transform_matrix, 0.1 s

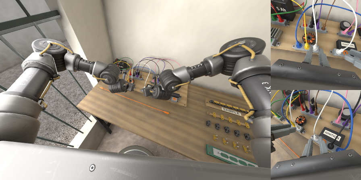R 549 -38 73, 67 30 -68, 42 -91 0, 21. L 579 80 73, 69 -23 -68, -34 -94 -3, 21. Base. Camera 127 7 577, 62 5 -78, 8 -100 0
right matrix: 0.618 0.417 0.667 0.549 0.285 -0.909 0.304 -0.038 0.733 0.003 -0.681 0.073; gripper: 0.021
left matrix: 0.634 -0.342 0.694 0.579 -0.256 -0.939 -0.229 0.080 0.730 -0.032 -0.683 0.073; gripper: 0.021
base: 0.000 0.000 0.000

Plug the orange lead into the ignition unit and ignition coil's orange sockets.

right matrix: 0.633 0.434 0.641 0.530 0.321 -0.901 0.293 -0.046 0.705 0.020 -0.709 0.104
left matrix: 0.647 -0.457 0.610 0.559 -0.439 -0.878 -0.192 0.079 0.623 -0.144 -0.769 0.104
